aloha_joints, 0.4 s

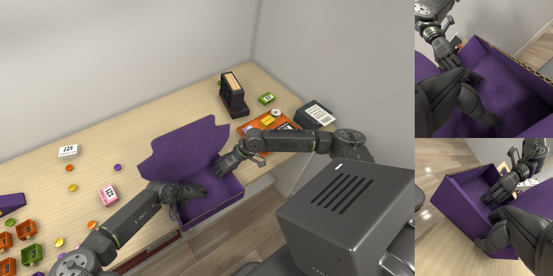R joints 55 52 -72 107 84 -51 -45, 468 -122 30, 18 -1 -98, 5 100 0, 23, tips 13 23 104, 17 59 105, 3 59 105, -10 58 102, -23 57 92. L joints 77 39 -103 101 -79 40 137, 441 42 13, 1 -2 -100, 5 100 -2, 81, tips 13 7 103, 18 -89 104, 3 -90 105, -11 -90 102, -23 -88 86. Torso joints 739. Base. Camera 102 182 865, 53 -32 -79, -54 -84 -2
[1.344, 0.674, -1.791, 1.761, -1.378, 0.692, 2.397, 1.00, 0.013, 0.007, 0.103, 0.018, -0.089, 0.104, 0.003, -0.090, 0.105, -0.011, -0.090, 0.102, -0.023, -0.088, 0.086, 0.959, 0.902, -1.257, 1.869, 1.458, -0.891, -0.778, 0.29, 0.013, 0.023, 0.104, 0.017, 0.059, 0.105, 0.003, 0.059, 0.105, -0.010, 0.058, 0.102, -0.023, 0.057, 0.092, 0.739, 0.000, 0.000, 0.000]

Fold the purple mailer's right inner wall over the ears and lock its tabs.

[1.339, 0.641, -1.816, 1.728, -1.400, 0.707, 2.417, 1.00, 0.014, 0.006, 0.103, 0.018, -0.089, 0.104, 0.002, -0.094, 0.107, -0.010, -0.090, 0.102, -0.023, -0.088, 0.086, 0.937, 0.936, -1.260, 1.915, 1.383, -0.834, -0.778, 0.09, 0.014, 0.033, 0.101, 0.017, 0.050, 0.104, 0.003, 0.056, 0.105, -0.010, 0.057, 0.102, -0.023, 0.055, 0.092, 0.737, 0.000, 0.000, 0.000]
